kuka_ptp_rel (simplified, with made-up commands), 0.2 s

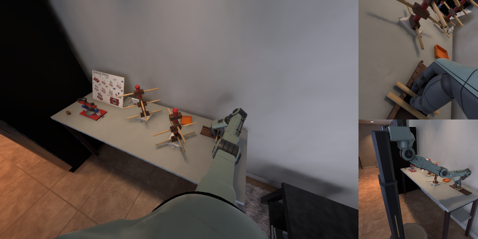R joints 9 53 35 29 -89 -101, 760 -16 29, 8 -14 -99, 1 99 -14, 10, tips 19 36 149, 31 64 151, 8 65 150, -13 49 80. Torso joints 596. Base. Head 23 46. Camera 104 32 798, 64 27 -72, 39 -92 0

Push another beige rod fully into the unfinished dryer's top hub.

GRIP(0.0)
SET_thumb({thumb_x 0.9, thumb_y 9.3, thumb_z -2.0})
SET_index({index_x -0.6, index_y -1.7, index_z -1.1})
SET_middle({middle_x 0.0, middle_y -1.1, middle_z -1.4})
SET_ring({ring_x 0.0, ring_y 0.0, ring_z -2.9})
